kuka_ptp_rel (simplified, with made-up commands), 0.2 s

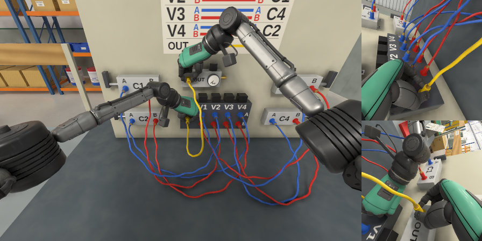R joints 91 12 -45 54 75 -77 -67, 676 -29 323, 53 1 -85, -1 100 0, 1, tips 15 37 124, 16 59 125, 7 46 62, -10 43 56, -22 42 51. L joints 86 16 -78 60 88 -48 -60, 676 -29 148, 53 2 -85, -4 100 0, 1, tips 16 -35 124, 16 -58 125, 6 -46 62, -10 -43 56, -22 -42 50. Torso joints 273. Base. Head 0 28. Camera 131 0 498, 84 0 -54, 0 -100 0

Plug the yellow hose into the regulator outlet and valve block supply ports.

R: PTP_REL {A1 -0.23, A2 0.33, A3 0.00, A4 0.92, A5 -0.06, A6 -0.11, A7 0.50}
R: GRIP(0.4)
R: SET_thumb({thumb_x -3.1, thumb_y -23.1, thumb_z 9.0})
R: SET_index({index_x -4.0, index_y 23.1, index_z 9.1})
L: PTP_REL {A1 0.01, A2 0.42, A3 -0.11, A4 0.85, A5 -0.29, A6 0.06, A7 0.60}
L: GRIP(0.0)
L: SET_thumb({thumb_x -3.1, thumb_y 23.3, thumb_z 9.0})
L: SET_index({index_x -4.2, index_y -23.1, index_z 10.0})
SET_base({forward 0.3, left 0.0, turn_left 0.00})
